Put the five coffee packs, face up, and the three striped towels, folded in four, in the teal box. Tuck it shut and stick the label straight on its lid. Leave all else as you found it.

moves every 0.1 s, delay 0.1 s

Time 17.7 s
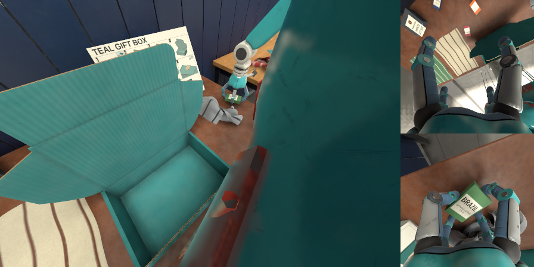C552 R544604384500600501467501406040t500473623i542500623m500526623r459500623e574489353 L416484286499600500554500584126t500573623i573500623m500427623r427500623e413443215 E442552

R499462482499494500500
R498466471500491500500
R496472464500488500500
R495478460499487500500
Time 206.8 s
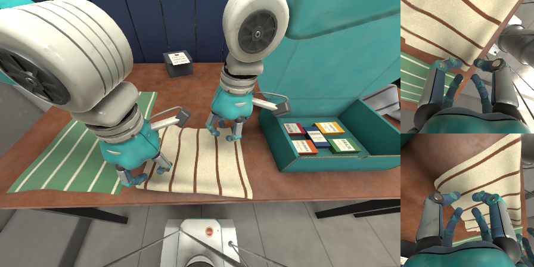C552 R515568302500600500405500468032t500474623i518500622m500519622r482500623e584490293 L475567277499600500594501465032t500526623i520500623m500480623r480500623e405497288 E500552

R494499510500493500500t500506499i494500498m500495498r505500498 L504498497500508500500t500491498i490500496m500509496r509500496
R494499509501492500500t500499501i505500502m500504502r495500502 L504499497500508500500t500496500i501500500m500499500r499500500
R493499508501491500500t500501500i504500501r496500501 L505499497500508500500t500497499i496500499m500504499r504500499
R492499506500492500500 L507499497500508499500t500502501i506500502m500495502r495500502
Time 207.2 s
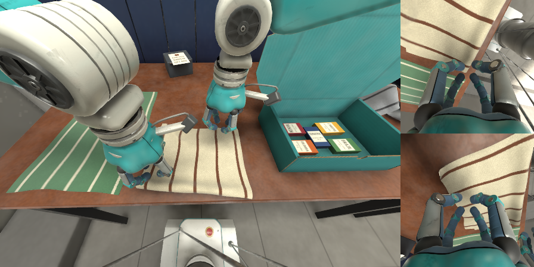C552 R513568307500600500410500457028t500478623i519500623m500519623r481500623e580489294 L476567276499600500589501454024t500520622i517500622m500483622r483500621e407496289 E500552

R491499505500493500500t500502500 L510500498500508499500t500500501
R490500504500493500500m500501500 L511500499500508500500
R490500503500493500500 L512500499500508500500i502500501r498500501
R491500502501494500500 L512501499500507500500
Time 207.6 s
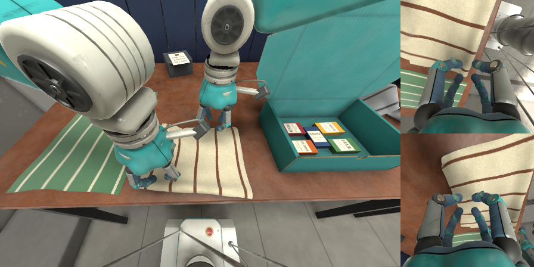C552 R508569309500600500415500447028t500480623i521500623m500520623r479500623e575490294 L481568276500600500582500443028t500521623i521500623m500480623r480500623e412496290 E500552

R491501502501495500500e489498501 L512501499500506500500
R491502502500496500500 L512501499500505500500
R491501501500496500500 L512502499500505500500
R491502501500495500500 L511502499500505500500
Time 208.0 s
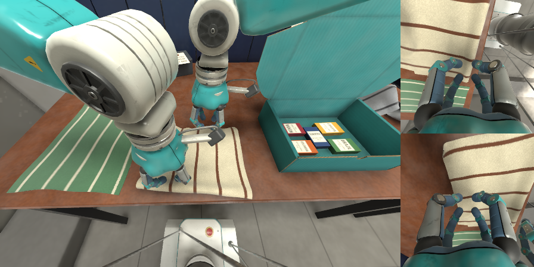C552 R505570310500600500419500441028t500480623i521500623m500521623r479500623e571490294 L487569276500600500577500436028t500520623i521500623m500480623r479500623e418497291 E500552

R491502501500495500500 L511502499500505500500
R491502501500496500500 L512502499500505500500
R491502501500496500500 L512503499500505500500
R492503501501497500500 L511503499500505500500
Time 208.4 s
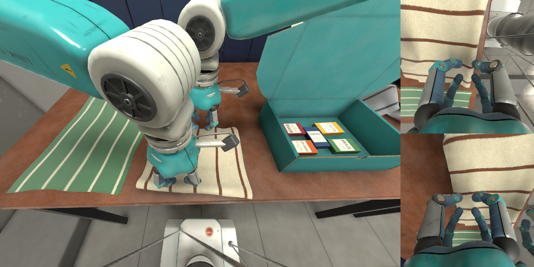C552 R500572311500600500424500436028t500480623i521500623m500521623r479500623e566491294 L492571275500600500572500430028t500520623i521500623m500479623r479500623e424498291 E500552

R492504501501497500500 L510504500500504500500
R493505500500497500500 L510505499500504500500
R496508500 L506508499
R498510500500499500500 L503510499
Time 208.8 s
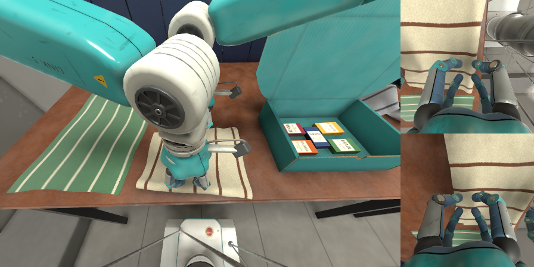C552 R498575311500600500426500433028t500480623i521500623m500521623r479500623e562493293 L496574275499600500568500427028t500520623i521500623m500479623r479500623e428500291 E500552

R499511499 L501510500
R500511499 L500511499
R500510500 L500511499
R500510500 L500510499
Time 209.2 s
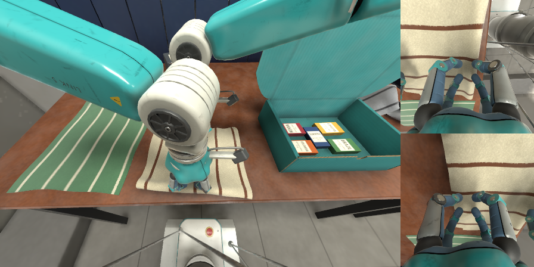C552 R497580311500600500426500432028t500480623i521500623m500521623r479500623e561496291 L496579276499600500568500427028t500520623i521500623m500479623r479500623e429502290 E500552

R500509499 L500509499
R500507499 L500507499
R500505499 L500505500
R500503500 L500503499
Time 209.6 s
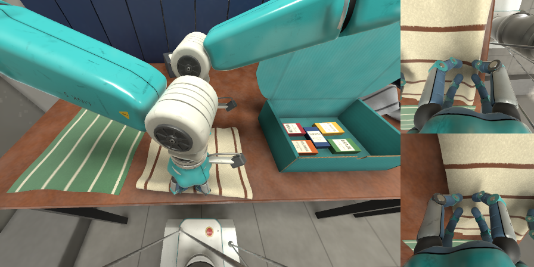C552 R497584311500600500426500432028t500480623i521500623m500521623r479500623e560498290 L496583276499600500568500427028t500520623i521500623m500479623r479500623e429504289 E500552

L500501499
R500499499
hold
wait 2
R500500499
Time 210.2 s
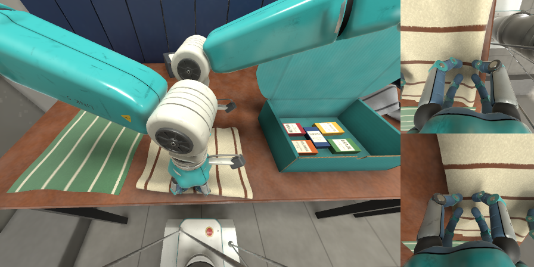C552 R497584311500600500426500432028t500480623i521500623m500521623r479500623e559499290 L496584276499600500568500427028t500520623i521500623m500479623r479500623e429505288 E500552

R500501499 L500501499
R500501499 L500502499
R500501500 L500502499
R500502500 L500501500
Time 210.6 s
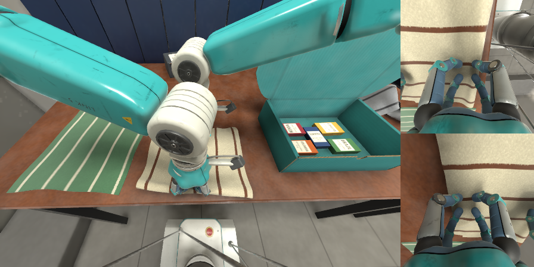C552 R497586311500600500426500432028t500480623i521500623m500521623r479500623e559499290 L496585276499600500568500427028t500520623i521500623m500479623r479500623e429505288 E500552

R500502499 L500501499
R500502499 L500502499
R500502499 Lt500501500
R500502499 Lt500502501
